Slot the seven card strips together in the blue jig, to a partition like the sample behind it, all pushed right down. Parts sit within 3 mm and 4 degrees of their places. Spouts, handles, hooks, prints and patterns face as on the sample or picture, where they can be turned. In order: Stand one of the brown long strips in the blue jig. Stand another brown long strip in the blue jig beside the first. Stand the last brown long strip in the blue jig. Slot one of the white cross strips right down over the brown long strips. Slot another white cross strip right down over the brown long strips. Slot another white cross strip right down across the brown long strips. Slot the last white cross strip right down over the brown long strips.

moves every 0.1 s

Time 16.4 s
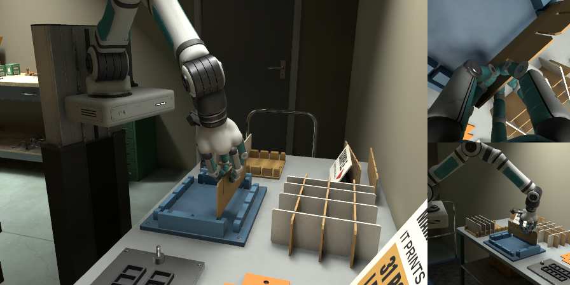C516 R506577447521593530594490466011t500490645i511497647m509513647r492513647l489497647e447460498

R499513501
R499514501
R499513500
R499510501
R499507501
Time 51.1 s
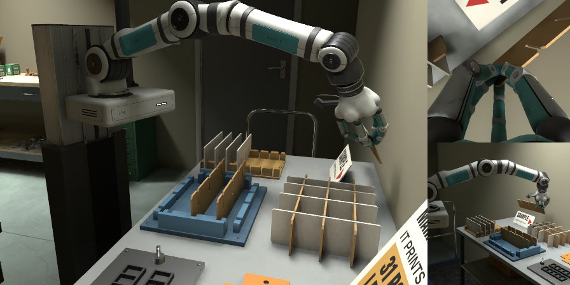C516 R595561470545586523589458481013t500489645i509498649m509514646r491514647l490498647e481487509

R474482516500483502500
R472483517500481503500
R472486517499481503500
R473490516498481503500
R473492516498481503500
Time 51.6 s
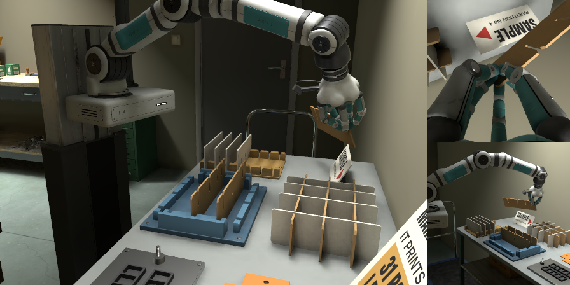C516 R581554479532589534592462513013t500489645i509498649m509514646r491514647l490498647e476477511

R473493515497481503500
R473493514497481503500
R472492513497481502500
R472492512496481502500
R473492512496481501500
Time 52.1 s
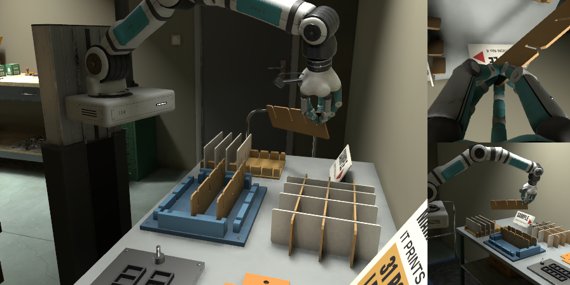C516 R567551487516592536583468546013t500489645i509498649m509514646r491514647l490498647e472468515

R473493511496481501500
R473492510496481501500
R473492509496481501500
R473493508497481501500
R473494507497481501500
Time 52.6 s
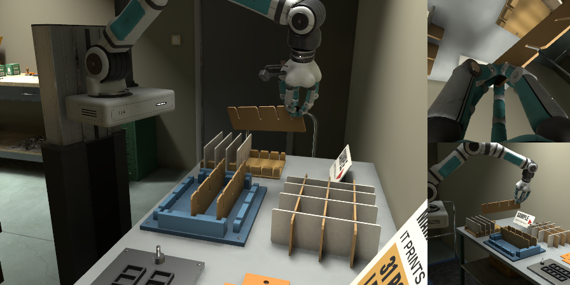C516 R553547492502594533562473574013t500489645i509498649m509514646r491514647l490498647e466459521

R474494507497481501500
R474495506496481501500
R473496505497481501500
R473497504497481501500
R474498503497481501500
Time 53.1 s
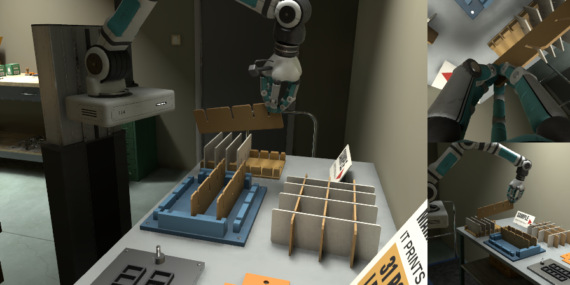C516 R539546495491596526533479592013t500489645i509498649m509514646r491514647l490498647e460451525

R474499503497481501500
R474500502498481501500
R475501502498481502500
R475502501497481502500
R476502501497481502500
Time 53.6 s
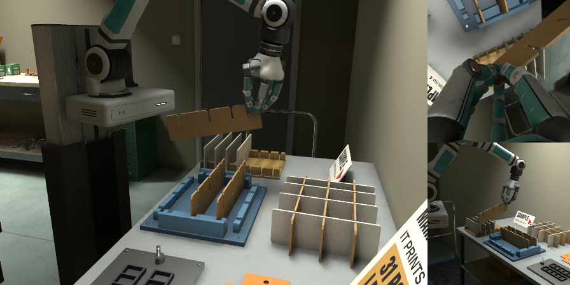C516 R526546496481597516499484599013t500489645i509498649m509514646r491514647l490498647e454446530

R476503500497481502500
R476504500497481502500
R477505500496481502500
R477505500496481502500
R478505500496481502500
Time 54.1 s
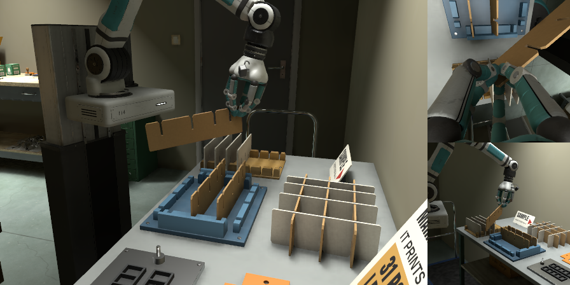C516 R514549496475597502465489593013t500489645i509498649m509514646r491514647l490498647e448442535

R479505499496482502500
R479506499496482501500
R480506499496481501500
R480505499496481501500
R481505499496481500500
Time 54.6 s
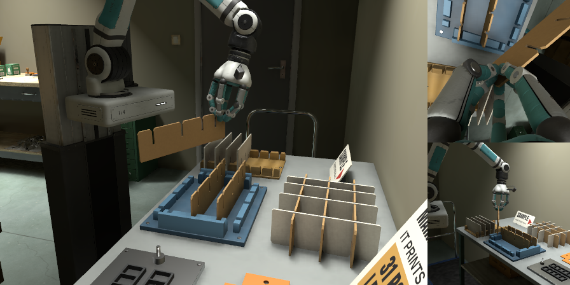C516 R504553495474596486436494576013t500489645i509498649m509514646r491514647l490498647e441438539

R482504499496481500500
R483504499496481499500
R484504499497481499500
R485504499497481499500
R487506499497482498500
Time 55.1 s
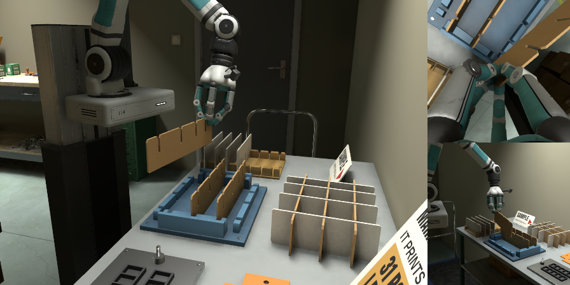C516 R496555495483594472413499549013t500489645i509498649m509514646r491514647l490498647e432434544

R488511500498482498500
R491523500499486498500
R495533499500491499500
R498532499500496499500
R499522500
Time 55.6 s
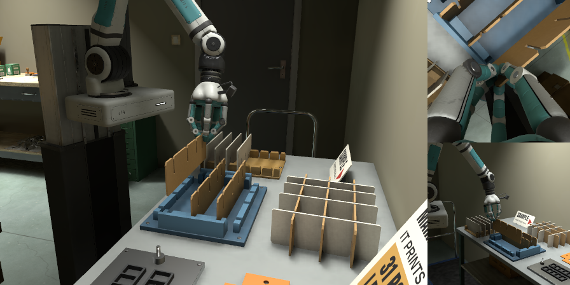C516 R493568494492594467405502530013t500489645i509498649m509514646r491514647l490498647e433435543

R499510500
hold
hold
hold
hold
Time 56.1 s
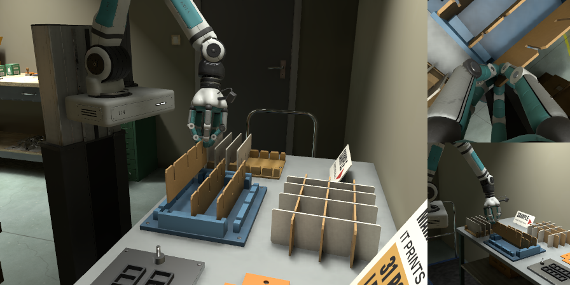C516 R493571494493594467405503530013t500489645i509498649m509514646r491514647l490498647e435435542

R499507499499500501500
R499513499
R499513499
R499509499
R498509500
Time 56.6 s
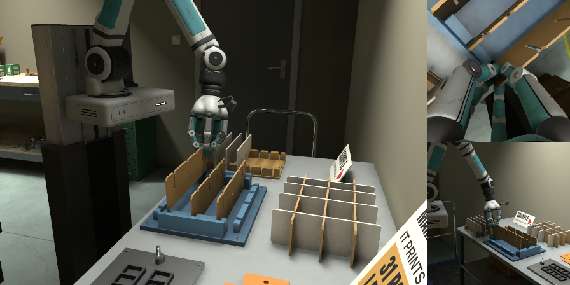C516 R493576494492594467405502530013t500489645i509498649m509514646r491514647l490498647e440437540

R499510500500500500500
R499513500
R499515500
R499513500
R498510500
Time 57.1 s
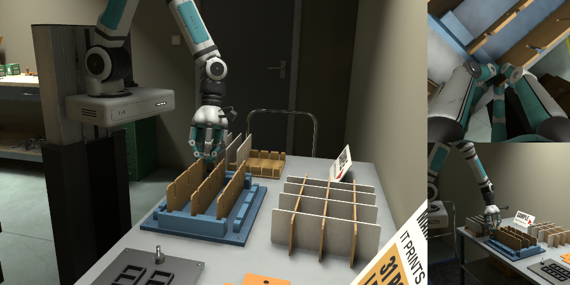C516 R493583494491594466405502530013t500489645i509498649m509514646r491514647l490498647e446440538

R498507500
R498505500
hold
Rl504503497
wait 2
Rt500502499i495505497l503503498
Rt500497500i501503498m499498499r500498499l498502499
Rt500490500i510500498m502502499r498501499l490499500
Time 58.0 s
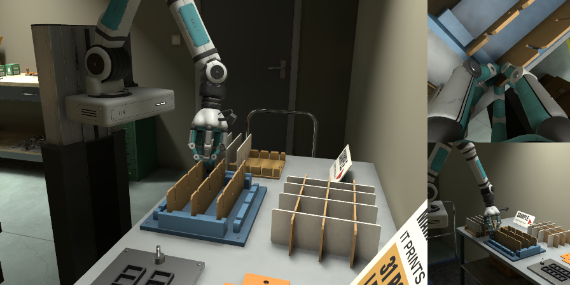C516 R493585494491594466405502530014t500489645i509498649m509514646r491514646l490498647e447441537

Rt500487500i514498498m503503500r496503500l486498500
Rt500490501i514497499m503503501r496504501l487497501
Ri511497499m503503501r496503501
R499496499t500499501i504498500m501501501l498498501
R499488499i500499500m501500500r499500500l501499500
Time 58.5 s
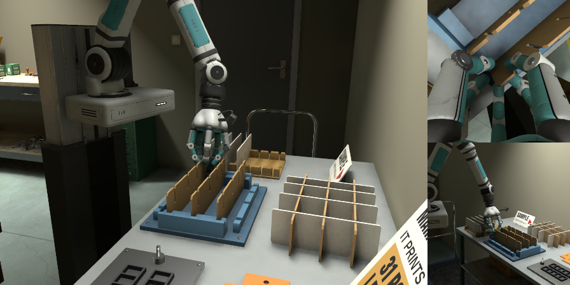C516 R493585494491594466405502530029t500476646i524495647m513518647r487518647l477494647e447441537

R499479500m501501500r500501500l500499500
R498470500500501499500i499499500
R498468501500504499500l500499500
R499476502500510497500
R500486504500516494500i499499500
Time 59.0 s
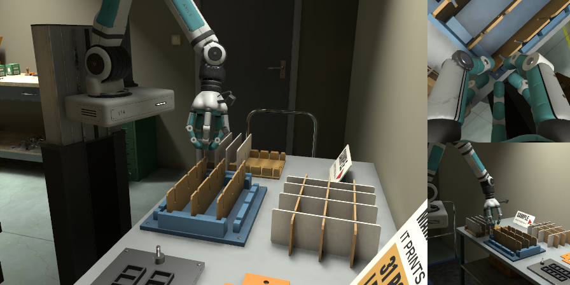C516 R493572495491594467407504536030t500477646i523493647m514518647r487519647l477493647e437436541

R500491507501518493500
R499493509501518494500
R499495510500518494500
R500496511500518493500
R500497511501518493500
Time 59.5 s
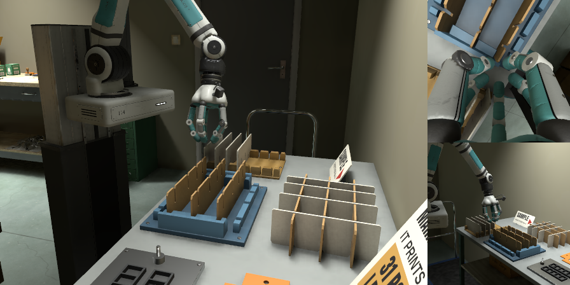C516 R493569500493595470425515565030t500477646i522493647m514519647r487519647l477493647e433435544

R499497511501519494500
R499498512501519494500
R500498512501518494500
R500498511501518495500
R499499511501518495500
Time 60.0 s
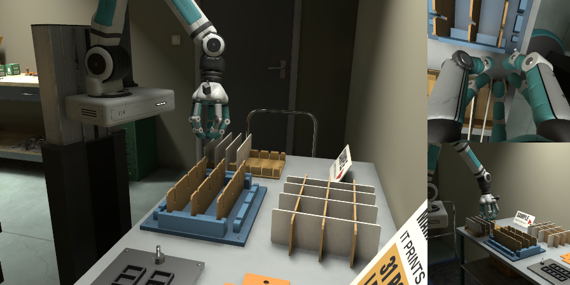C516 R494568506493596474453520586030t500477646i522493647m514519647r487519647l477493647e431434546

R499499511501518494500
R500499511501518494500
R500499512501519495500
R500500512501519495500
R500500511501518495500
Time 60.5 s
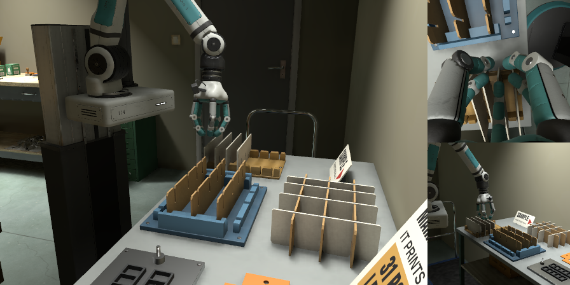C516 R494568513494597477487522597030t500477646i522493647m514519647r487519647l477493647e430434547

R499500511502518495500
R499500511502519496500
R499499510501516496500
R500499506501509498500
hold
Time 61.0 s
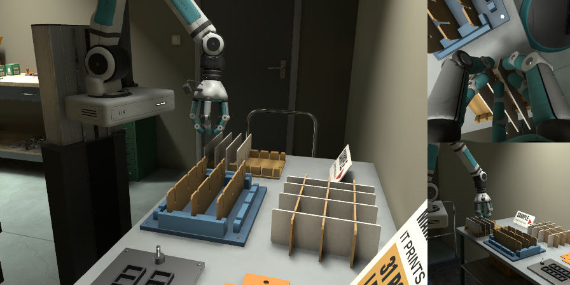C516 R495568518495598480516520597030t500477646i522493647m514519647r487519647l477493647e429433548

R499500499
R498500499500500500500
hold
R499499500
hold
hold
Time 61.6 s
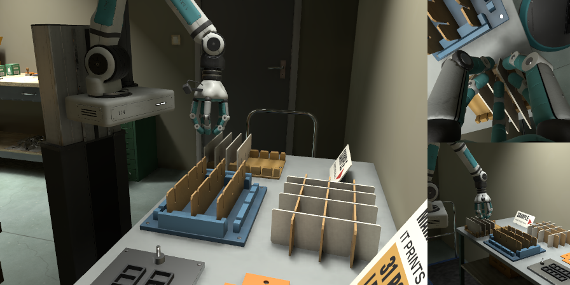C516 R495568518495598481517520597030t500477646i522493647m514519647r487519647l477493647e429433548

R499500499
hold
hold
R500499505500508498500
R500499510501515496500
R500500512501519496500
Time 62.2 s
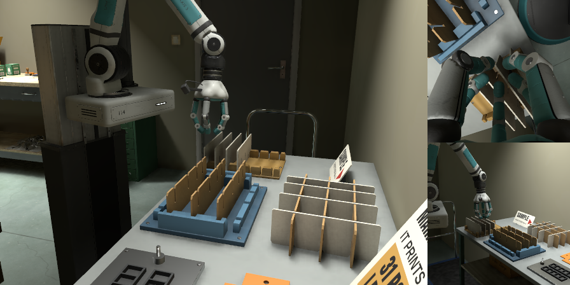C516 R495568521495598482531519593030t500477646i522493647m514519647r487519647l477493647e429433548

R499500511501519496500
R500500511502519496500
R500499511502519496500
R500499511502519496500
R500500512502519496500
